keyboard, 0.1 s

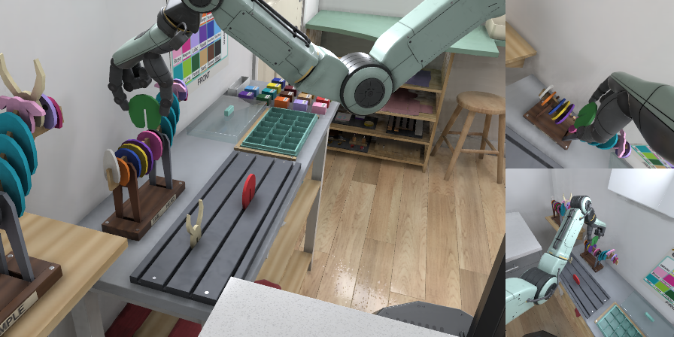R -199 351 845, 1 99 14, -98 -2 21, 39, tips 20 16 149, 20 95 150, 8 53 76, -13 51 68. Base. Camera 580, 2 50 87, 100 -3 0

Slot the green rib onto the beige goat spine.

> a2 f10 w4 e1 x15
